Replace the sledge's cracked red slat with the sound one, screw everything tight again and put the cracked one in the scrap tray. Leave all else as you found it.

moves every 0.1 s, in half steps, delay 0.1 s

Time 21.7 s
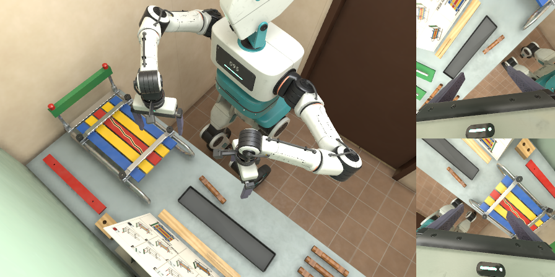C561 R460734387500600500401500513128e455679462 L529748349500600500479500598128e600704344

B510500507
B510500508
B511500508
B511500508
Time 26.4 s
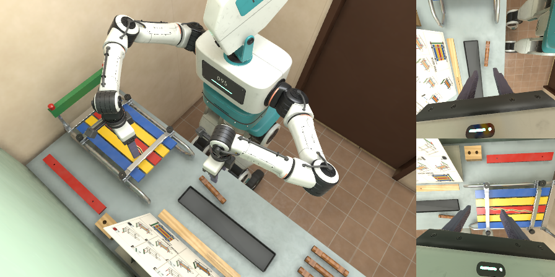C561 R431741375500600500436500577088e429679452 L511751353500600500556500583045e578702332

R409524542502592501500 L437510575502596501500e414498508
R409526542502592501500 L438510573502596501500e413498514
R409526542500590500500 L439510574502598501500e413504519
R409524542499590502500e474524527 L438510576501598503500e411508525
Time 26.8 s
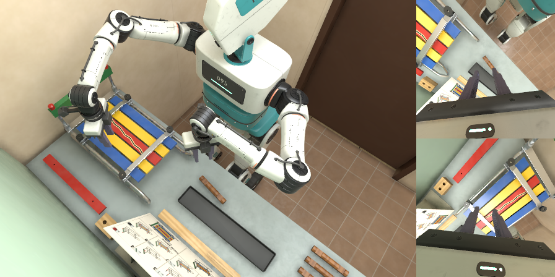C561 R408747385500600500510500600040e424681459 L496753372501600500599499513039e558701334

R410524540499592502500e475532521 L438510576501596503500e411510529
R410526540500592500500e476536514 L438510576500596500500e413510539
R410526540502590501500 L437510575500598500500e414510545
R409526542502590501500e483534502 L437510575501598503500e422510551
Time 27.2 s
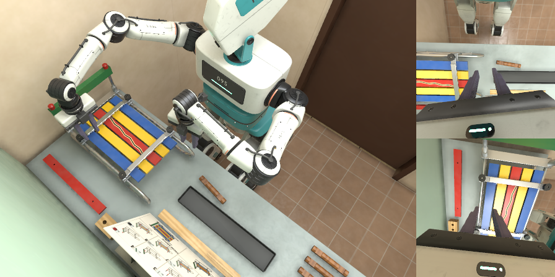C561 R388753395501600500571500570040e418687464 L482755389501600500582499443039e538703341

R413528539499590502500e484538500 L439510574501598503500e427510551
R434546530499584502500 L439510574502598501500e428510561
R458560518501574503500 L440514572502596501500e438510560
R480556507502554501500 L452532558501592503500
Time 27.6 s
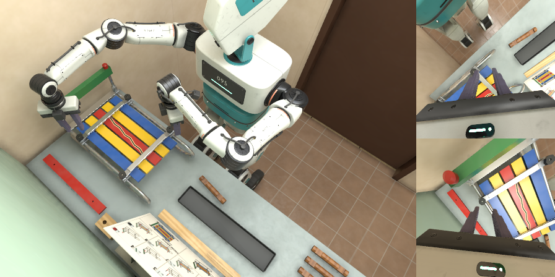C561 R371760403501600500599499510040e415695463 L469757405501600500521499402039e521705354

R493542501500534500500 L467550539501582503500
R499524497499518502500 L483554518501560503500
L495546504501538503500
L500526500502520501500
